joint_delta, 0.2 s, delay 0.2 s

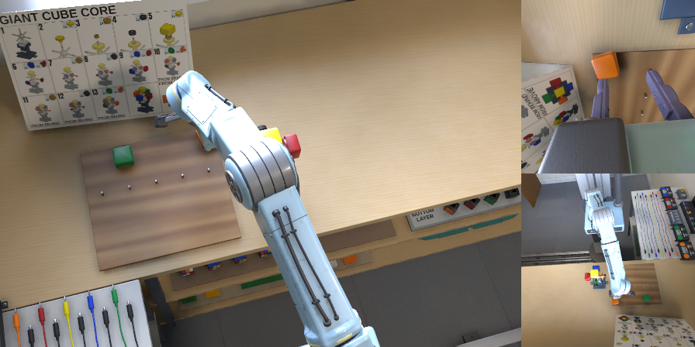R joints -12 62 0 66 -31 56 91, 722 101 97, 11 -18 -98, -99 -11 -9, 49. Torso joints 553. Base. Camera 82 234 1336, 36 -16 -92, -28 -96 6

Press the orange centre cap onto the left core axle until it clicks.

R550627567263510674302500 B500500500
